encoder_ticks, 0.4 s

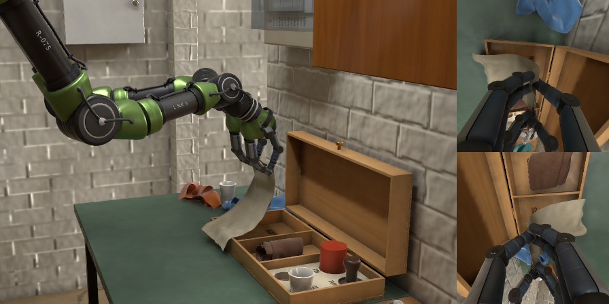R joints -19 23 78 -18 -49 -156, 703 -41 209, 24 4 -97, -97 -1 -24, 0, tips 0 -7 146, 12 2 147, -12 3 147. L joints -18 22 79 -18 -49 -156, 702 51 209, 25 -3 -97, 97 0 25, 0, tips 0 6 146, 12 -5 147, -12 -5 147. Torso joints 772. Base. Camera 101 -1365 586, 34 91 -23, 94 -35 0
1832,2311,2931,1844,1491,278,0,0,-7,146,12,2,147,-12,3,147,1841,2303,2942,1845,1491,273,0,0,6,146,12,-5,147,-12,-5,147,772,0,0,2048

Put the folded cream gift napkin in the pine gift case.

1844,2368,2789,1831,1573,299,0,0,18,131,12,-17,136,-12,-18,136,1855,2360,2803,1839,1567,291,0,0,-19,130,12,16,136,-12,16,136,772,0,0,2048
